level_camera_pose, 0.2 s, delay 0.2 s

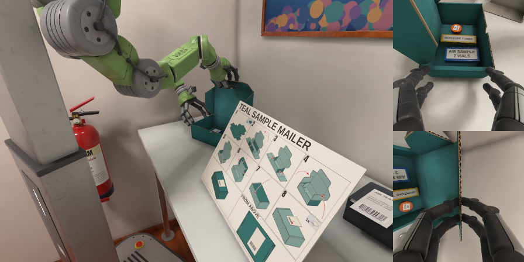R 137 231 972, 52 65 55, 45 -76 47, 0, tips 18 -3 144, 18 10 146, -18 10 146, -18 -3 144. L -16 414 1046, 47 75 -46, -69 0 -72, 104, tips 18 59 147, 18 -62 147, -18 -60 147, -18 60 147. Base. Camera 490, -3 42 91, 100 7 0
R534558493552565555545424547000t500500500i500500500m500500500r500500500 L496604512547575454431500428104t500500500i500500500m500500500r500500500 B500500500

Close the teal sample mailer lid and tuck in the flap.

R535565493563540566527408529000t500515492i500472485m500471485r500523487 L495607511546577455430500429089t497498501i500509502
